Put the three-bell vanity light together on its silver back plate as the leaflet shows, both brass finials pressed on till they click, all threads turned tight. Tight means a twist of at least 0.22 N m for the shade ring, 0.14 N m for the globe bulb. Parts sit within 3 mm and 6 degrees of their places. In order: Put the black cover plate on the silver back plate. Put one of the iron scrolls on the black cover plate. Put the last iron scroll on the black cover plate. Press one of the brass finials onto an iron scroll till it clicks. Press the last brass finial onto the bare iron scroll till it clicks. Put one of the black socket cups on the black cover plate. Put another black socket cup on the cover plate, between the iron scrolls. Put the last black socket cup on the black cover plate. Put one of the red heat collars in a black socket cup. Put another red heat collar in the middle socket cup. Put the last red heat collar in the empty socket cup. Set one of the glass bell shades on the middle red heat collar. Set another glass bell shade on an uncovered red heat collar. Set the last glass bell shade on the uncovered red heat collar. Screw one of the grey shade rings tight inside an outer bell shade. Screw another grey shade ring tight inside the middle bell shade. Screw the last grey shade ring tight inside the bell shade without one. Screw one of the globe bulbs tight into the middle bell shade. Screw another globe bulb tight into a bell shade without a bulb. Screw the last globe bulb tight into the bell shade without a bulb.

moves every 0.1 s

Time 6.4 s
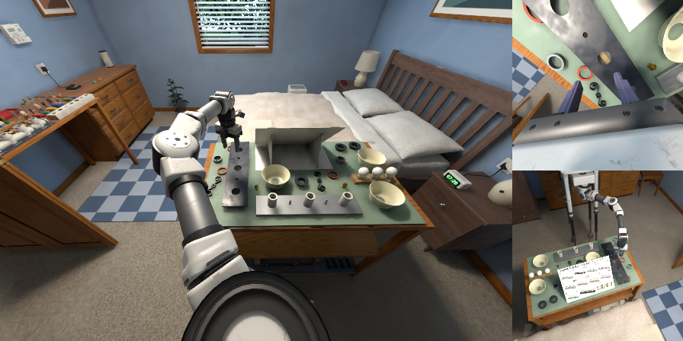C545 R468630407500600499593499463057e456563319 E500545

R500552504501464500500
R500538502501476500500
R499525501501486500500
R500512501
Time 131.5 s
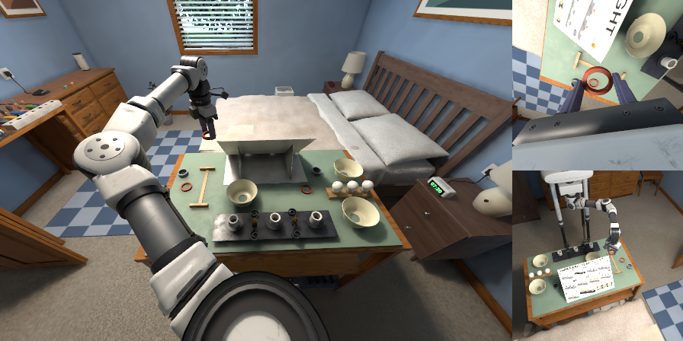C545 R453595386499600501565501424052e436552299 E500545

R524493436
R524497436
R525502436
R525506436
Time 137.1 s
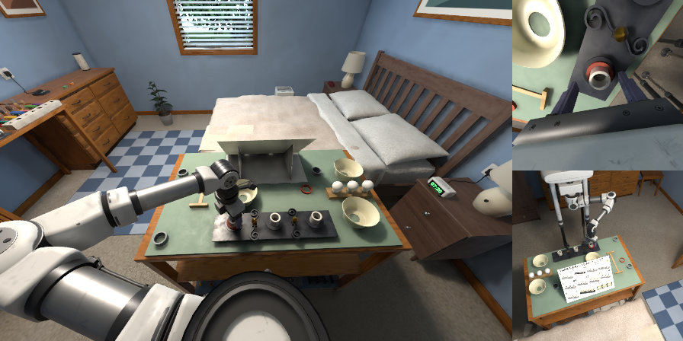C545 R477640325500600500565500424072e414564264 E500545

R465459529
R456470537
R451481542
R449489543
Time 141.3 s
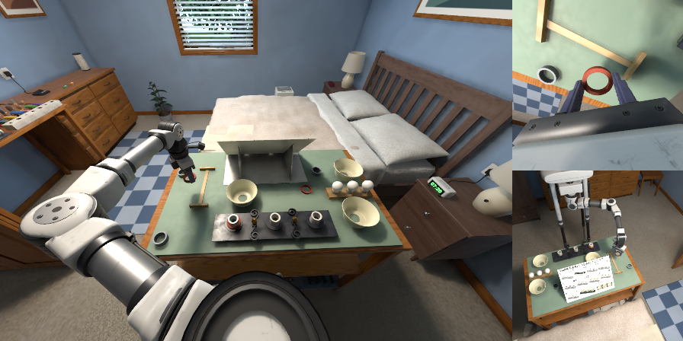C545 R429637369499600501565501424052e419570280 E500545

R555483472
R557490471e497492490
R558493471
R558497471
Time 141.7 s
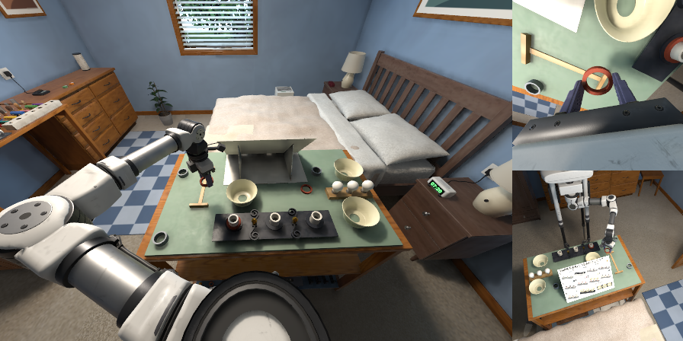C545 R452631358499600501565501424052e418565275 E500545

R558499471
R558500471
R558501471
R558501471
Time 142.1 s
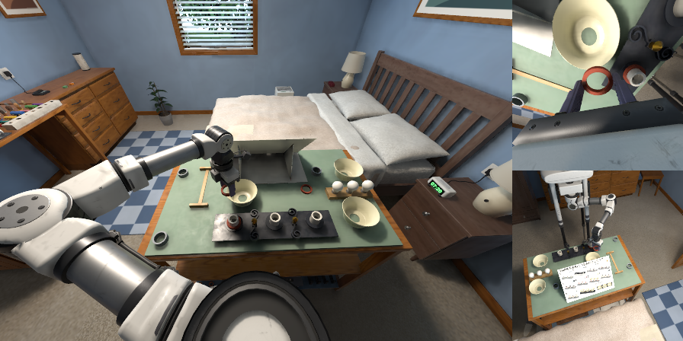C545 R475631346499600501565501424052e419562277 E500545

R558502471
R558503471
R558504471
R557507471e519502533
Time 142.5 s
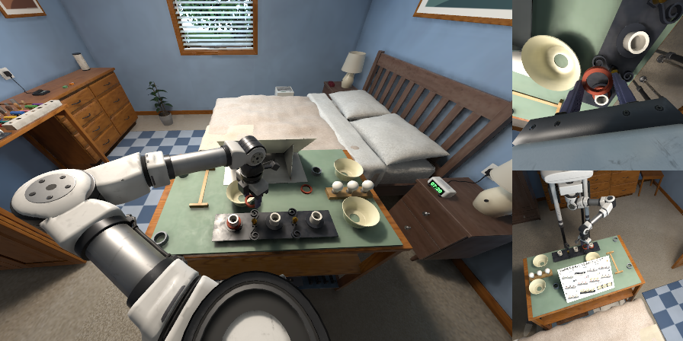C545 R499632335499600501565501424052e425559287 E500545

R553510473
R541515479
R528517486
R514511492
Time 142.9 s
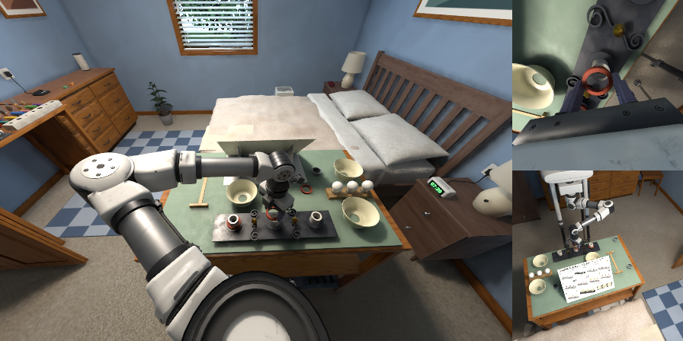C545 R515637327500600500565500424052e432562299 E500545

R505504497
hold
hold
R500501501
R499502502
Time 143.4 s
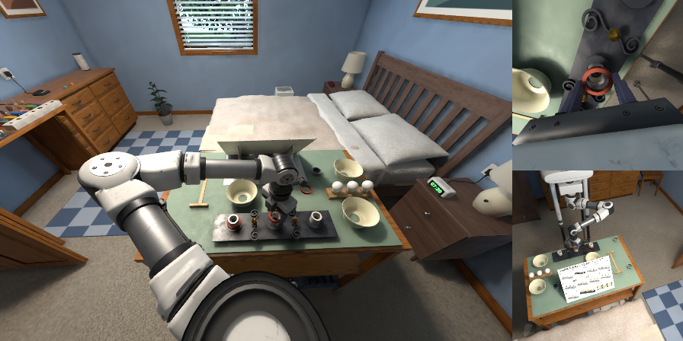C545 R518639326500600500565500424052e433563300 E500545

R499504503
R499505502
R500506501
R500506500
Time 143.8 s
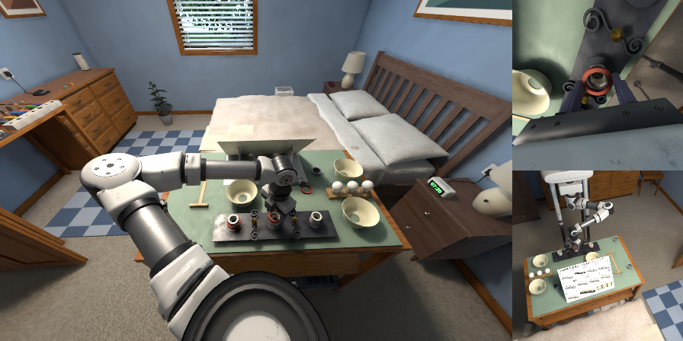C545 R517641326500600500565500424052e433564300 E500545

R500505500
R500505500
R500506500
R500506500
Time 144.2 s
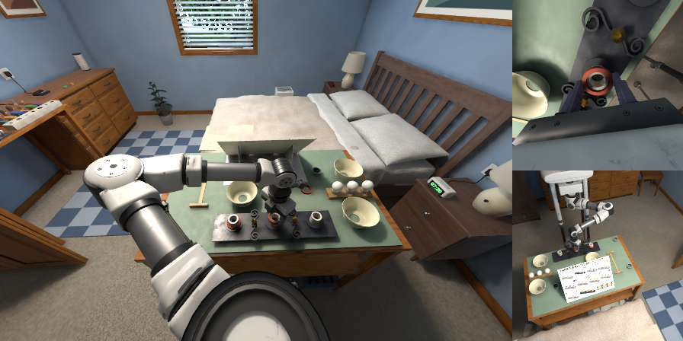C545 R517643326500600500565500424052e433565301 E500545

R500506500
R500505500
R500505500
R500506500
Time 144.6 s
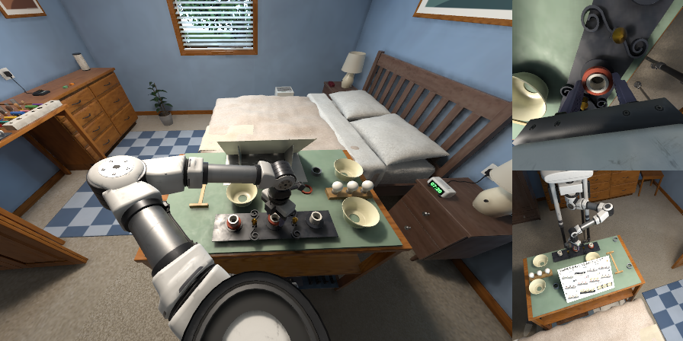C545 R517645326500600500565500424052e434566301 E500545

R500506500
R500506500
R500505500
R500506500
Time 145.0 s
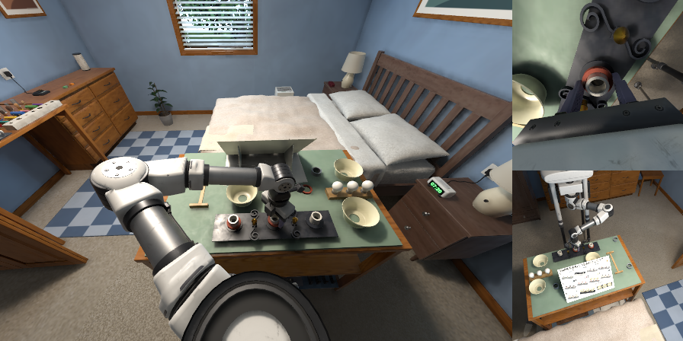C545 R517648326500600500565500424052e434567302 E500545

R500506500
R500506500
R500504500
hold
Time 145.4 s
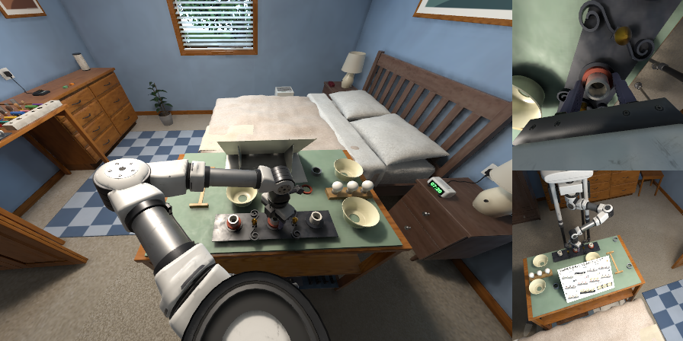C545 R517650326500600500565500424052e434568302 E500545

hold
R500501500500500500521
hold
hold
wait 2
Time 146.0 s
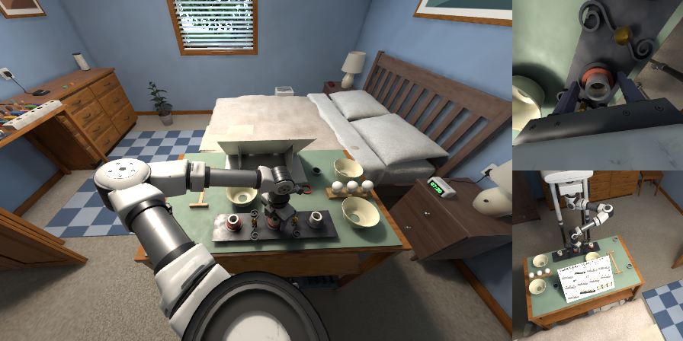C545 R517650326500600500565500424073e434568302 E500545

hold
R501490501500503500500
R503473503500509500500
R510461511500520500500
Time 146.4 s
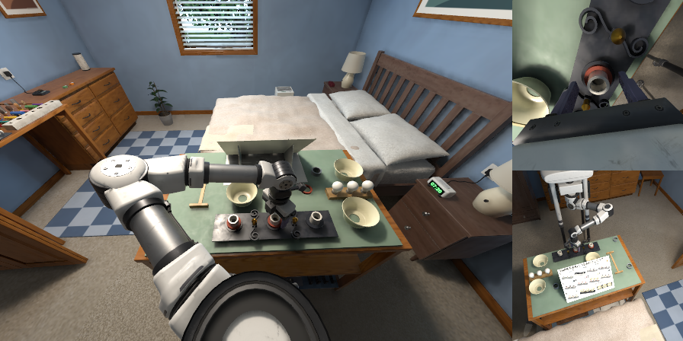C545 R518643327500600500559500419073e434566302 E500545

R522460524500534500500
R533469535499544500500
R538480541499549500500
R539489542500551500500
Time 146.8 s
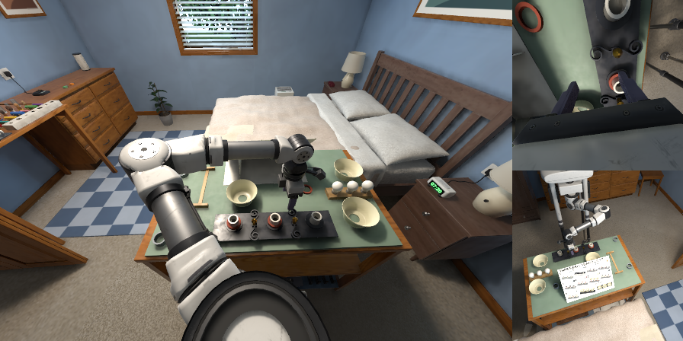C545 R531632342500600499501499400073e445562311 E500545

R538495541501551500500
R537500540501551500500
R537505540501552500500
R537511540500552500500
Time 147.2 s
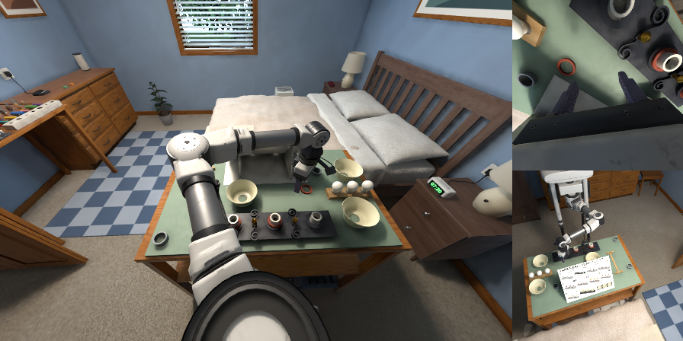C545 R546632358500600500434499425073e462566323 E500545

R536519540500551500500
R533530537501549499500
R527542530501546499500
R517545521501537500500
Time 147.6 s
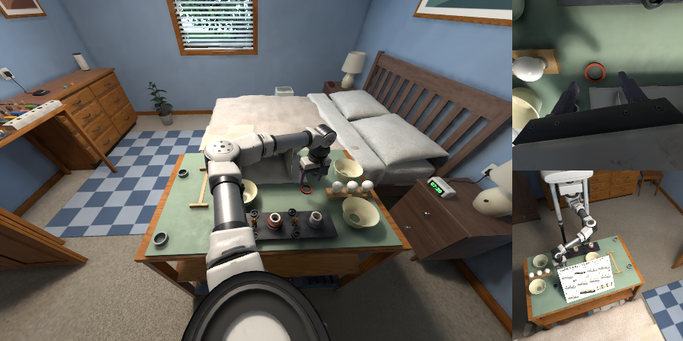C545 R558645372500600499402500481073e478575330 E500545

R508539511501525500500
R503526504501513500500
R500512501501505500500
hold
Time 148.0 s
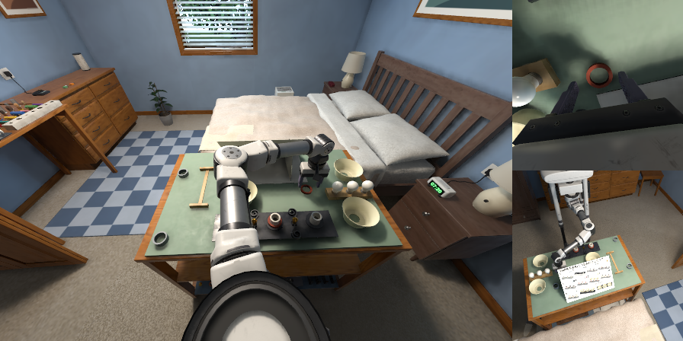C545 R560654374499600500400499499073e483581331 E500545

hold
R500500500
R499503501
R498508503
R497513503
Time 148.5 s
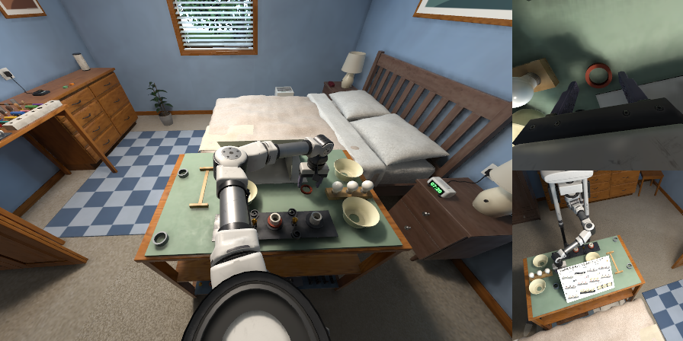C545 R559655375500600500400500498073e483582331 E500545

R499516502
R500515500
R500511500
R500505500
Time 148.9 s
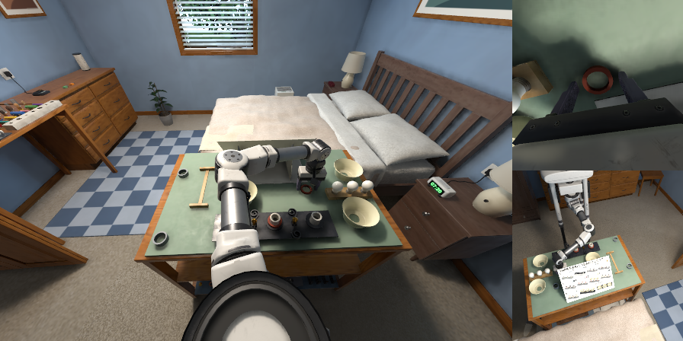C545 R559661375499600500400499498073e483585331 E500545

R500502500
hold
hold
hold
R500500500500500499460
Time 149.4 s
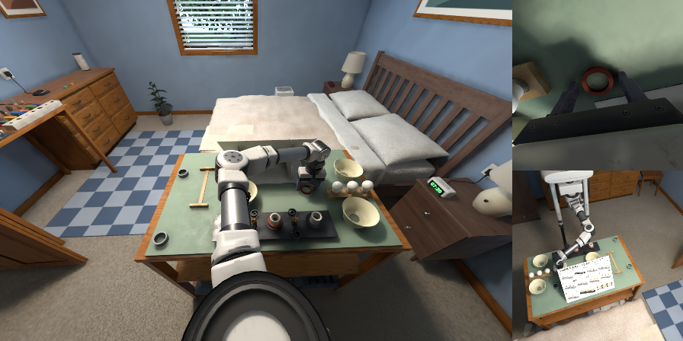C545 R559661375500600500400500498073e483585331 E500545

R500500500500500499460
R500500500500500500460
hold
hold
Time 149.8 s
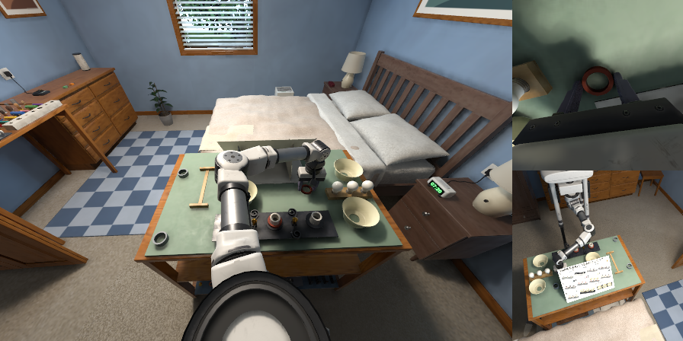C545 R559661375500600500400500498053e483585331 E500545

R499500500500500500460
R500500500500500500490
R500500500500500500490
R500490500500500500490
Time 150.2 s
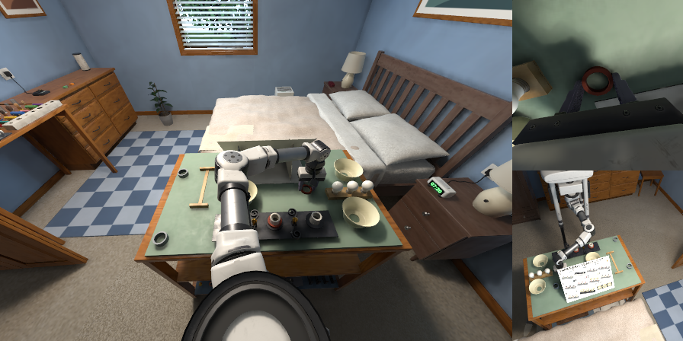C545 R559661375500600500400500498053e483585331 E500545

R500472499
R500454494
R499444485e487475497
R498446472e483474495
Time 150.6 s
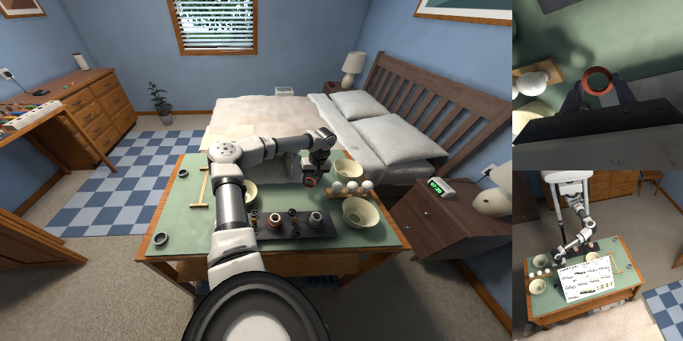C545 R559643371500600501400500498053e480577330 E500545

R497456459e479477493
R496471447
R495484439
R495497436
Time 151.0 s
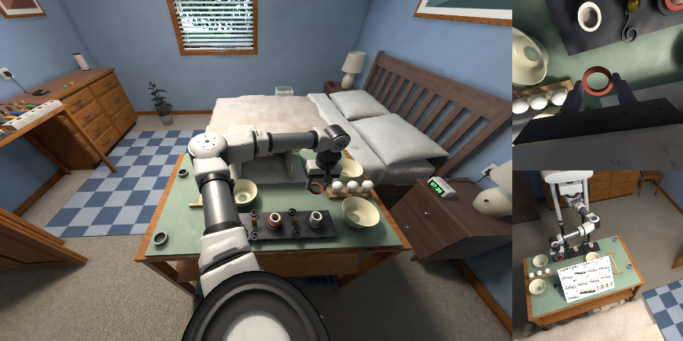C545 R557632349500600501400500498053e471569327 E500545

R496505436
R496513445
R497519460
R498518477
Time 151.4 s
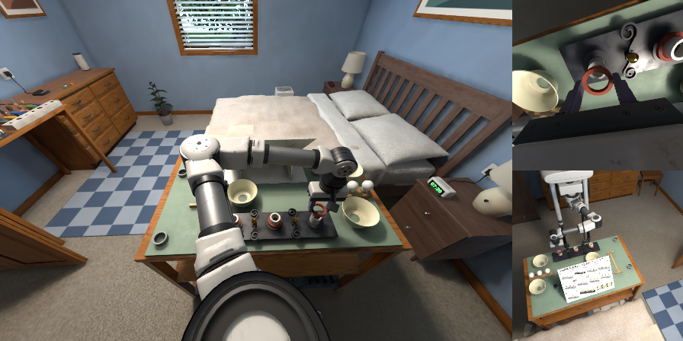C545 R556637330500600500400500498053e467569326 E500545

R500511490
R500503497
hold
hold
R500501501
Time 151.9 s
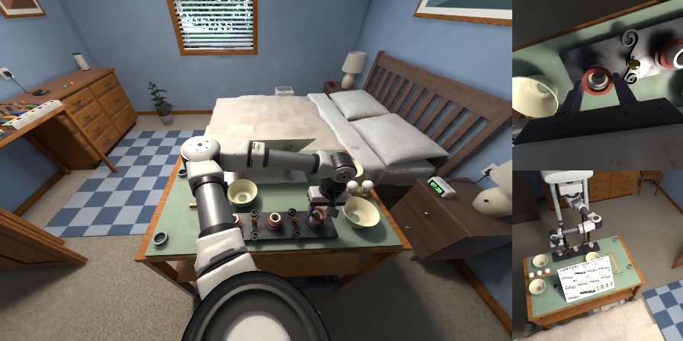C545 R556639328500600500400500498053e467570326 E500545

R500502502501500499500
R500504502
R499505501
R500506500
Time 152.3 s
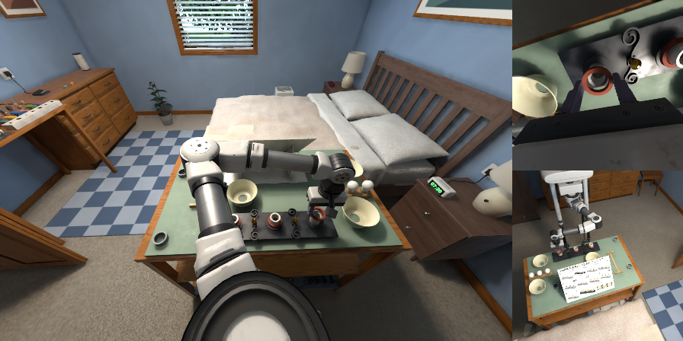C545 R556640329501600501400501498053e466571326 E500545

R500506500
R500506500
R500506500
R500506500
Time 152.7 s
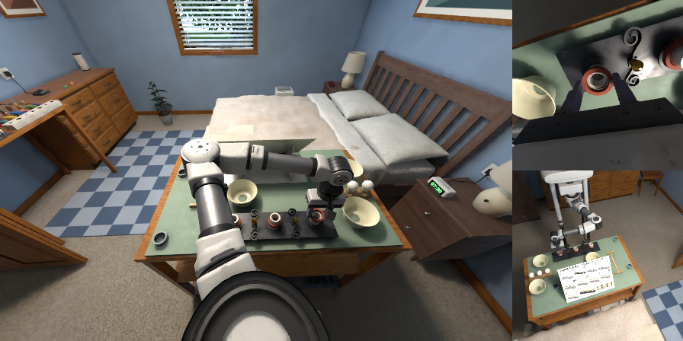C545 R556642329501600501400501498053e466572326 E500545

R500506500
R500506500
R500506500
R500505500
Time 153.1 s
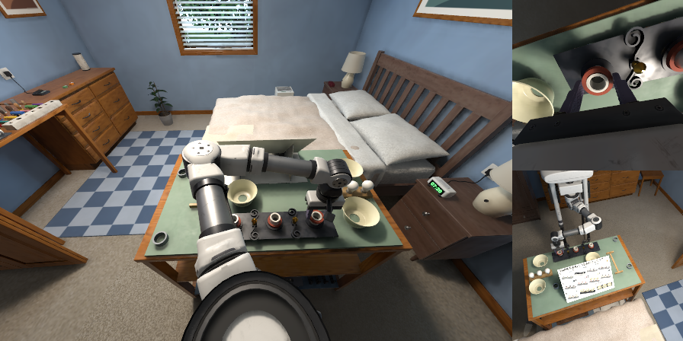C545 R556645329501600501400501498053e467573326 E500545

R500505500
R500506500
R500506500
R500506500
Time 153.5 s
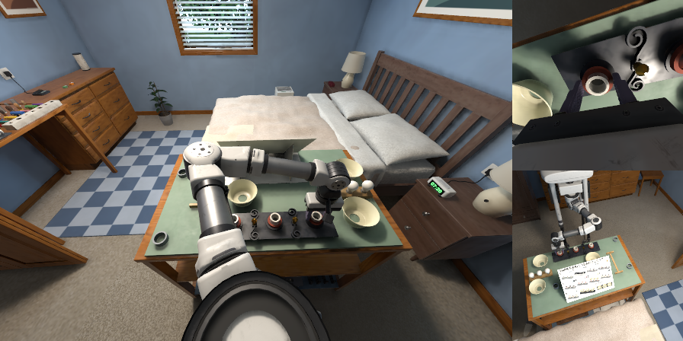C545 R556647329501600501400501498053e467575326 E500545

R500506500
R500506500
R500506500
R500504500
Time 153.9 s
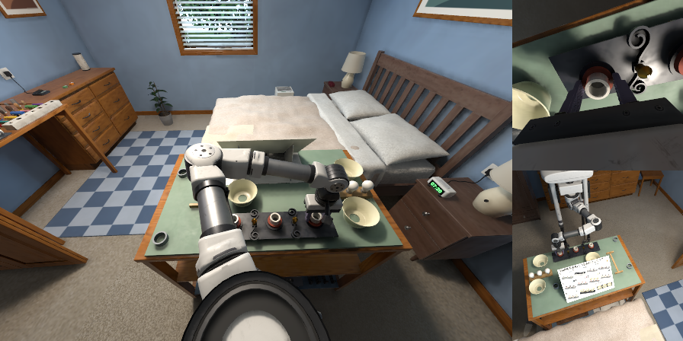C545 R556650329501600501400501498053e467576326 E500545

R500502500
R500500500
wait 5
R500500500500500500510
R499500500500500500509
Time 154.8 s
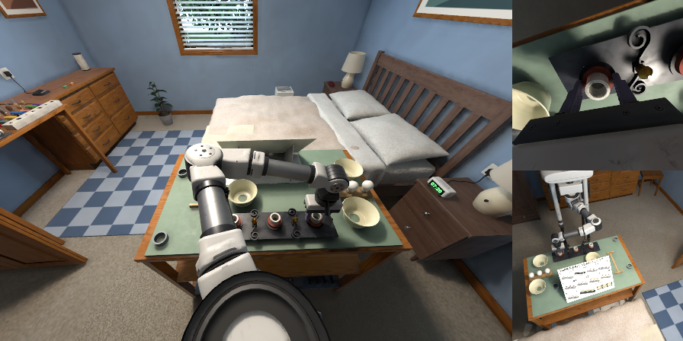C545 R556650329501600501400501498053e467576326 E500545

hold
hold
hold
hold
R501493501500496501500
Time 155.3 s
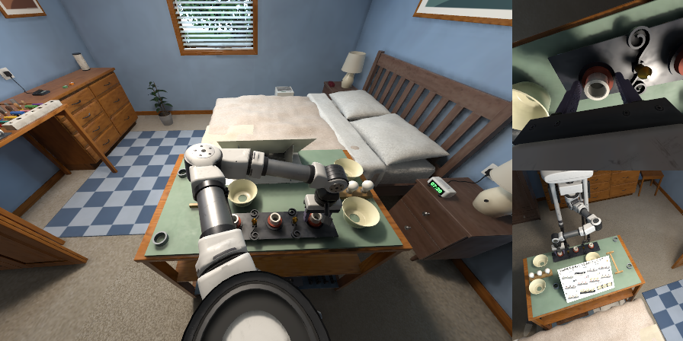C545 R556650329501600501400501498062e467576326 E500545

R501479502500487503500
R503470505499475506500
R508470509497463509500
R513477513495455510500
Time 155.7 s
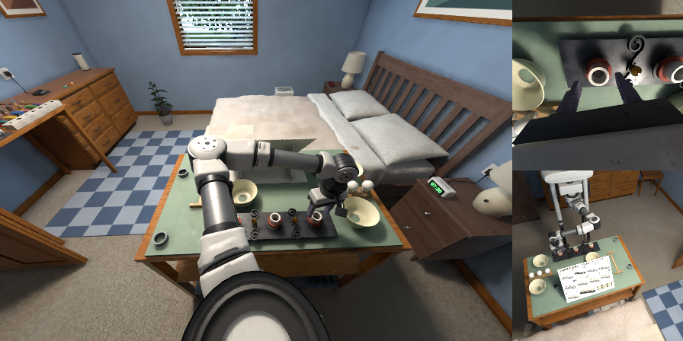C545 R557640331494600498406493467062e472570328 E500545

R516485516494451510500
R518491516493450509500
R519494515491450508500
R519497515490451506500
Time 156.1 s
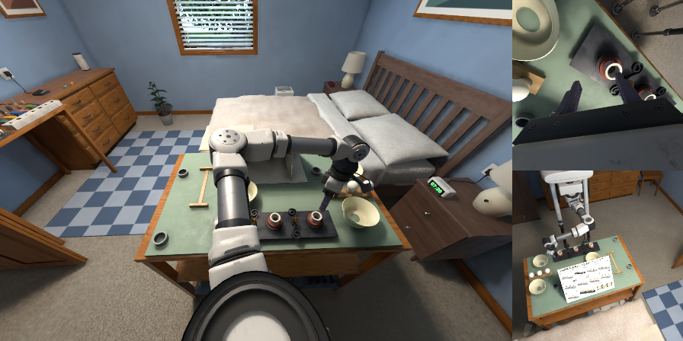C545 R564635337488597480451477416062e484568331 E500545

R520499516489451503500
R522501516489451501500
R524502517488450499500
R527504517489451498500
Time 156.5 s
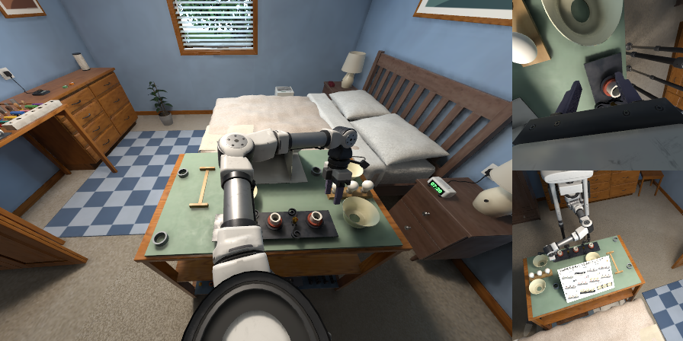C545 R573635344506592462515461409062e487572331 E500545

R530508517489451496500
R529512513491455495500
R524517507494464495500
R518515501497476495500
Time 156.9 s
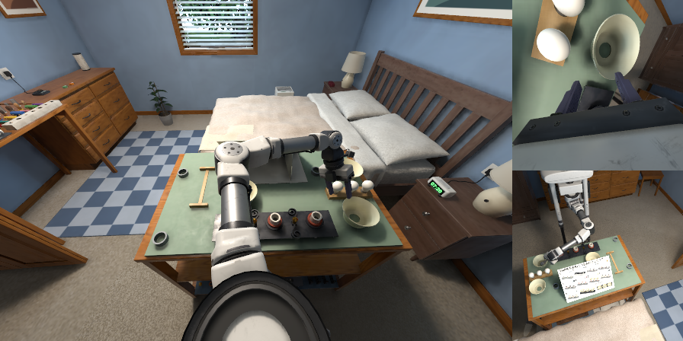C545 R584640349535586463561449440062e484579331 E500545

R509509500499488497500
hold
hold
R502505498500501500483
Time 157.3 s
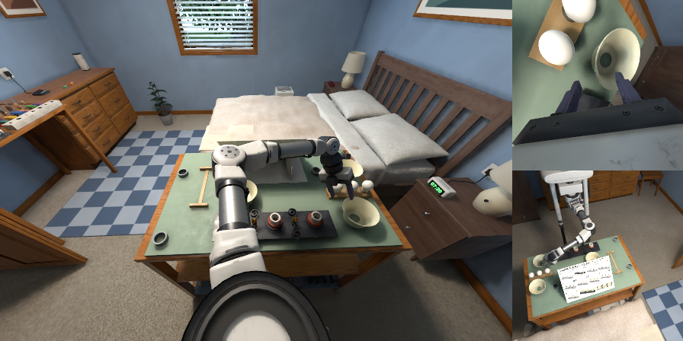C545 R586642349541585466566447447062e482580331 E500545

R505511497
R509519494
R511523492
R509518493
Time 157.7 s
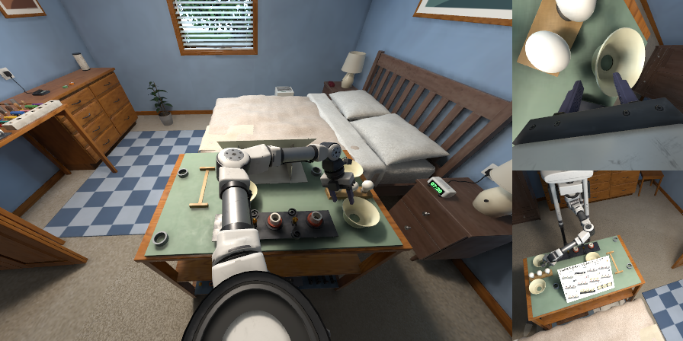C545 R589648347541584466565446447048e485584331 E500545

R505510496
hold
R500501499
hold
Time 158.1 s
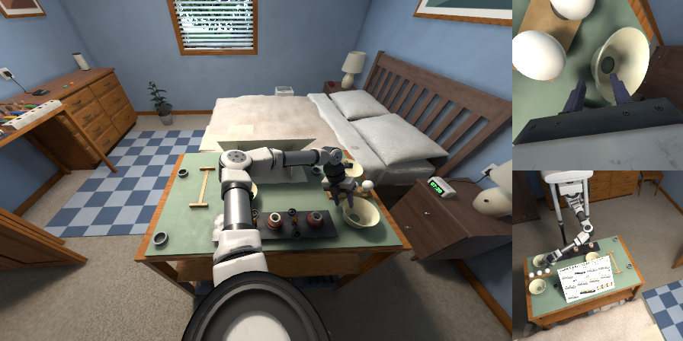C545 R591651346541584466566447447045e486585331 E500545

hold
R500500500500500500460
R500500500500500500460
R500500500500500500460
hold
R500500500500500500466
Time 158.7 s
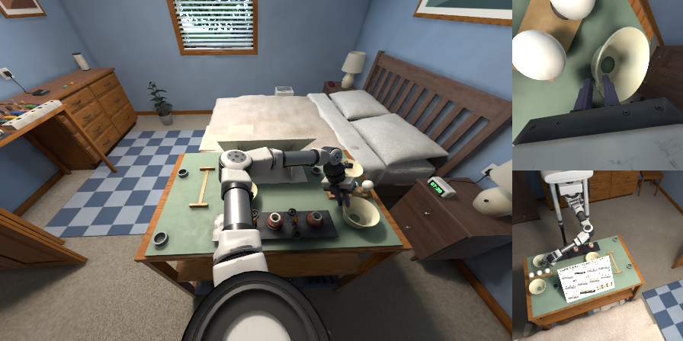C545 R591651346541584466566447447012e486585331 E500545

hold
hold
hold
R499498501
R498483500
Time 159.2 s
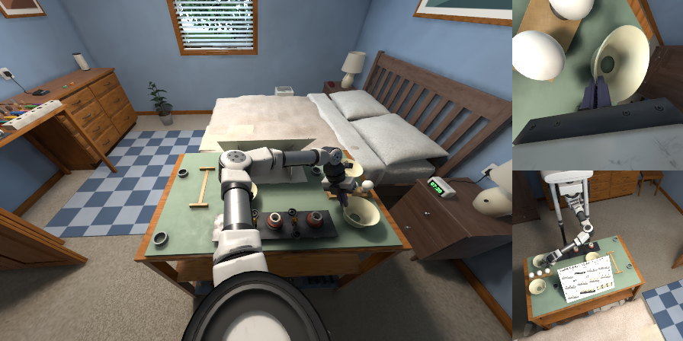C545 R591651346541584466565446447003e485585331 E500545

R496465500
R487450498
R475447497500500499500
R461454496
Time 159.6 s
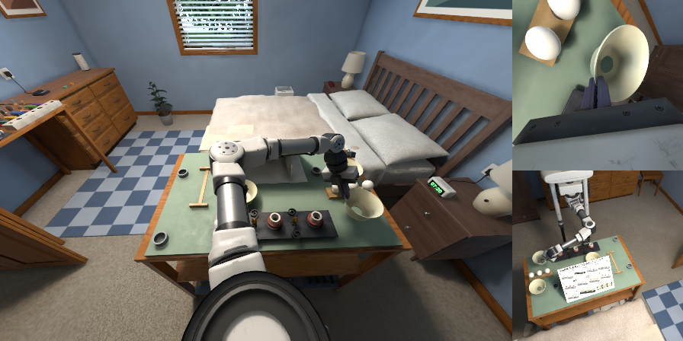C545 R585634345541585467566447446003e479575330 E500545

R452464495
R445474494
R440482494
R438490493
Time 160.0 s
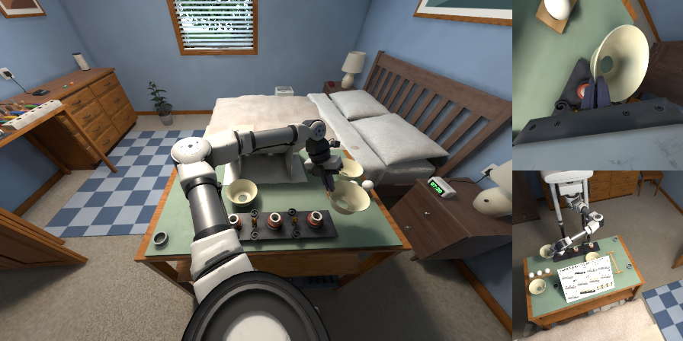C545 R564622343541585467566447446003e460569322 E500545

R437494493
R437498493
R437500494
R437502494
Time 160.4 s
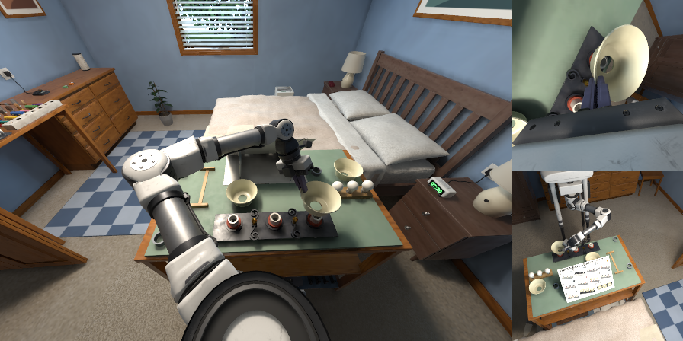C545 R539621340541585467566447446003e441570309 E500545

R437504493
R438507493
R442510494
R455515495
